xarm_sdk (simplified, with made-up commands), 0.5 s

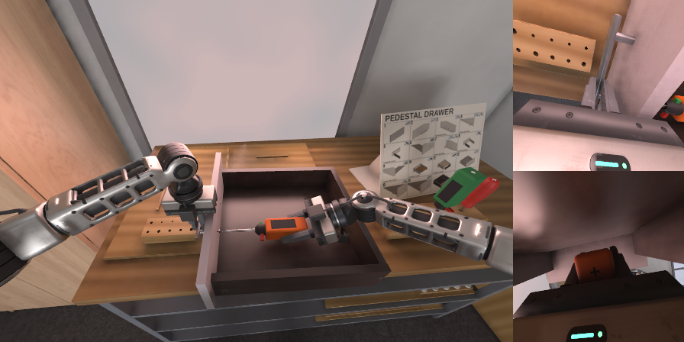R 403 -111 76, 3 91 -41, -100 3 0, 42. L 431 111 95, 0 0 -100, -4 -100 0, 11. Base. Camera 124 -8 539, 75 -8 -66, -10 -99 0
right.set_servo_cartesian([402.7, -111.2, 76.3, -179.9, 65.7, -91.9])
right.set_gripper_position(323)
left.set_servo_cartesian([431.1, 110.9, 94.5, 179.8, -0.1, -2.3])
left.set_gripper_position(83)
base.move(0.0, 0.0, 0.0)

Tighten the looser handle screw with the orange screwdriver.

right.set_servo_cartesian([402.6, -106.6, 77.5, -179.8, 66.1, -91.8])
right.set_gripper_position(246)
left.set_servo_cartesian([431.0, 110.7, 94.5, 179.6, -0.1, -2.4])
left.set_gripper_position(0)
